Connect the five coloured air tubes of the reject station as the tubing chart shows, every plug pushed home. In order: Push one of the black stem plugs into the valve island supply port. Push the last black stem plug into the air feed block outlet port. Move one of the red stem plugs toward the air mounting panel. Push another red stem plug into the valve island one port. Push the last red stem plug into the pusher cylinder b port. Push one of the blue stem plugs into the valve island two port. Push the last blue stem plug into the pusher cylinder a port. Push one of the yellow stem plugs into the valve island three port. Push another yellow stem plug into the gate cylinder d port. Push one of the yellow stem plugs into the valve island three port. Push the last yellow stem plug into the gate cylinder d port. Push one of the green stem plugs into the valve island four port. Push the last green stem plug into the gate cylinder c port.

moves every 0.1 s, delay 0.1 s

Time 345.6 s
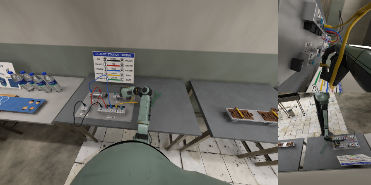C548 R465655402461548579410497457000t521541629i531563631m508555576r487552567e503655293 E485548

R498504502487497489500t504517491i497486491
R499503501489498491500t504519490i498483489
R499503501492498494500t505522488i503480486
R499502500496499497500
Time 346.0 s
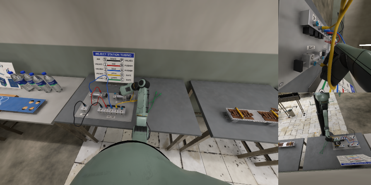C548 R465658402467567567411502454000t521541629i525565632m508555576r487552567e502649302 E485548

R500500500t504517491i503483489m500500499r500501499
Rt503513494i502487492
hold
hold
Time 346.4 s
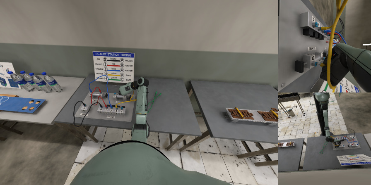C548 R465658402468570564412503453000t521541629i526565632m508555575r487553566e502648304 E485548

R500500501501500500500
R500498502504501503500m500500501r500499501
R499496502508502507500
R499499502510503508500t503515493i499486491
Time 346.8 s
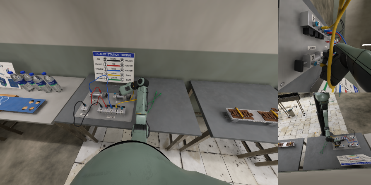C548 R465658402467568566412502453000t521541629i529564632m508555575r487552566e502648303 E485548

R500503501509502508500
R500504500508501507500t503517491i500484489
R500504500506502505500
R500503500t503514494i502487492
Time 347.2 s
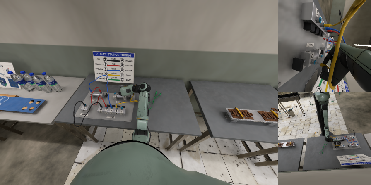C548 R464658403462554575410498456000t521541629i526565632m508555576r487552567e503653296 E485548

R500501500501500501500t503515493i502486491
Rt503514494i502487492
hold
hold
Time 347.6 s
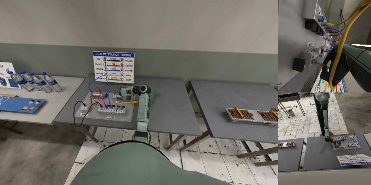C548 R464659404462551577410497457000t521541629i525565632m508555576r487552567e503654294 E485548

hold
hold
R499501500
R499503500
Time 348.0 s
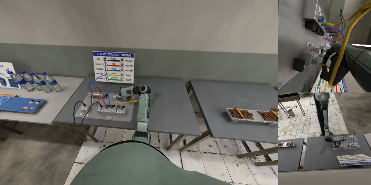C548 R464659404462551577410497457000t521541630i529565632m508555576r487552567e503654294 E485548

R499504500
R500503500
R501504499
R502505496501500500500t504516491i499485490
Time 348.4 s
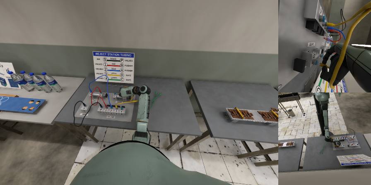C548 R464660404462551577410497457000t520542630i529564632m508555576r487552567e503654294 E485548

R504506493502499500500t504519490i499482488
R503505494t505521488i501480486
R501505497t507523486i504478484
Rt507525485i504476482
